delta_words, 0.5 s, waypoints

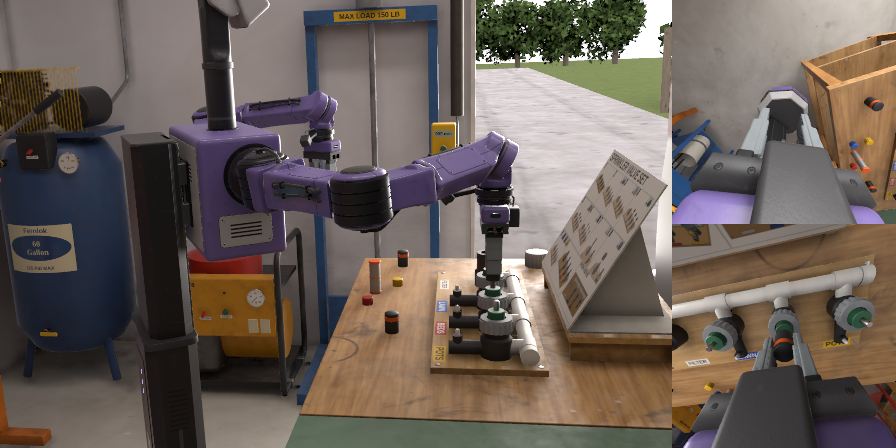R 284 417 1362, 0 100 0, -15 0 -99, 27. L -49 367 2012, 0 100 0, 79 0 -62, 41. Base. Camera 553, -1 23 97, 100 4 0

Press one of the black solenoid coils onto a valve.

R down 14 tipaway 0 close 26 L right 0
